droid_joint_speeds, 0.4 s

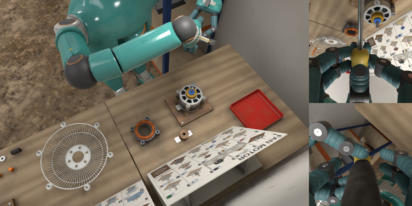R joints 135 51 -78 95 142 -62 139, 412 105 298, -25 63 -73, 25 -69 -68, 55, tips 0 -36 145, 12 36 146, -12 36 146. L joints 150 98 -97 129 -50 49 77, 412 107 299, 24 -67 -70, 94 33 0, 18, tips 0 17 144, 12 -18 146, -12 -18 146. Torso joints 387. Base. Camera 777 -405 930, -37 29 -88, 66 75 -3

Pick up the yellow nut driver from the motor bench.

[0.00, -0.02, 0.00, -0.01, 0.00, -0.01, 0.00, 0.58, 0.000, 0.010, 0.000, 0.000, -0.010, 0.000, 0.000, -0.010, 0.000, 0.00, 0.00, 0.00, 0.00, 0.00, 0.00, 0.00, 0.97, 0.000, 0.000, 0.000, 0.000, 0.000, 0.000, 0.000, 0.000, 0.000, 0.000, 0.000, 0.000, 0.000]
